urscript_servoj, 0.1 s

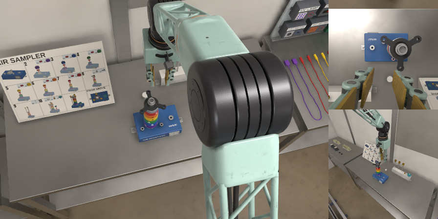R joints 2 40 90 0 51 5, 866 -33 1163, -1 0 -100, 14 99 0, 41. Torso joints 265. Base. Camera 318 148 2151, 39 -15 -91, -25 -97 5
servoj([0.0403, 0.6900, 1.5696, 0.0045, 0.8938, 0.0953])
rq_move(195)
set_torso([0.265])
set_base([0.000, 0.000, 0.0000])

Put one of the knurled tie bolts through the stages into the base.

servoj([0.0631, 0.7622, 1.4296, -0.0028, 0.9543, -0.2285])
set_base([0.000, 0.000, 0.0001])
